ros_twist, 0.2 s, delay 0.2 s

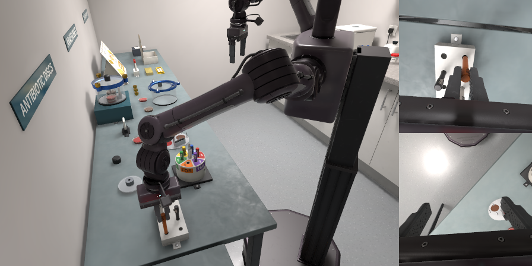R 374 -37 394, 0 0 -100, 0 100 0, 110. L 340 627 107, 0 0 -100, 70 71 0, 12. Base. Camera -9 1006 695, 42 -74 -53, -88 -47 -4

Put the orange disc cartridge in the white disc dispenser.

right_twist: {linear: {x: 0.000, y: 0.000, z: 0.000}, angular: {x: 0.00, y: 0.00, z: 0.00}}
right_gripper: {position: 0.110}
left_twist: {linear: {x: 0.030, y: -0.115, z: 0.122}, angular: {x: 0.00, y: 0.00, z: 0.00}}
left_gripper: {position: 0.000}
cmd_vel: {linear: {x: 0.000, y: 0.000}, angular: {z: 0.00}}
